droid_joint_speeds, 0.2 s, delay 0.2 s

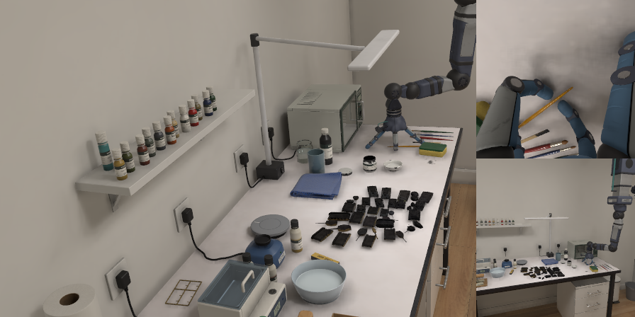R joints -122 -1 96 5 -96 103, -150 247 748, 0 -2 -100, 97 24 0, 17, tips 0 -16 131, 115 0 129, 0 16 131, -115 0 129. Torso joints 502. Base. Camera -2363 -233 1731, 80 45 -40, 44 -89 -13

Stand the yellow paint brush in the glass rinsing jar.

[0.00, 0.00, 0.00, -0.01, 0.00, 0.00, 0.91, 0.000, 0.025, -0.004, 0.004, 0.001, -0.009, 0.000, -0.025, -0.004, 0.008, 0.000, 0.003, -0.001, 0.000, 0.000, 0.00]
